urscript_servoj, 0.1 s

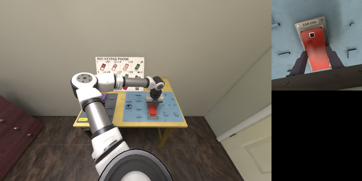R joints -40 104 100 116 82 75 -74, 662 -125 37, 0 0 -100, 0 -100 0, 50. Torso joints 589. Base. Head 0 43. Camera 253 0 585, 73 0 -68, 0 -100 0
servoj([-0.7029, 1.8106, 1.7482, 2.0296, 1.4313, 1.3091, -1.2867])
rq_move(140)
set_torso([0.589])
set_base([0.000, 0.000, 0.0000])
set_head([-0.0001, 0.7511])

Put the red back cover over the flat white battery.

servoj([-0.7014, 1.8081, 1.7524, 2.0290, 1.4352, 1.3067, -1.2876])
rq_move(128)
